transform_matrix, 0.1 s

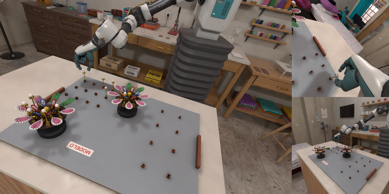R 360 -655 94, 2 -4 -100, 22 -97 4, 12, tips 15 28 125, 15 66 125, 6 44 74, -10 40 66, -21 39 59. Base. Camera 1015 -361 475, -80 5 -60, -7 98 16
matrix: 0.975 0.221 0.015 0.360 0.221 -0.974 -0.038 -0.655 0.007 0.040 -0.999 0.094; gripper: 0.012; thumb: 0.015 0.028 0.125; index: 0.015 0.066 0.125; middle: 0.006 0.044 0.074; ring: -0.010 0.040 0.066; little: -0.021 0.039 0.059
base: 0.000 0.000 0.000

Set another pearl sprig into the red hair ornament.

matrix: 0.976 0.217 0.017 0.356 0.218 -0.975 -0.041 -0.659 0.008 0.044 -0.999 0.089
